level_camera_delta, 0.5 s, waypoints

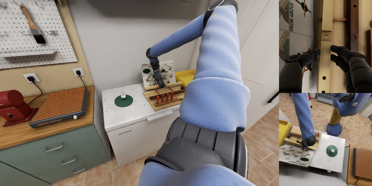R 216 507 852, 31 95 9, 29 0 -96, 24, tips 0 -24 176, 15 23 178, -15 22 178. Base. Head -49 35. Camera 589, 0 58 81, 100 0 0

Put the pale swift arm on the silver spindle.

R498488500500500500485t500526488i500480492m500478492
